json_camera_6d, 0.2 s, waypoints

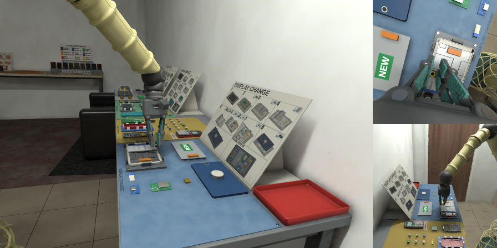R -109 60 798, 2 100 5, -95 4 -30, 15. Base. Camera 354, 5 -96 -29
{"arm": {"position": [-0.109, 0.060, 0.798], "rotation": [0.302, 0.043, -0.952, -0.953, 0.038, -0.300], "gripper": 0.015}, "base": [0.000, 0.000, 0.000]}

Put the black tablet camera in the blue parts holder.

{"arm": {"position": [-0.073, 0.073, 0.764], "rotation": [0.299, 0.039, -0.953, -0.954, 0.042, -0.298], "gripper": 0.008}, "base": [0.000, 0.000, 0.000]}
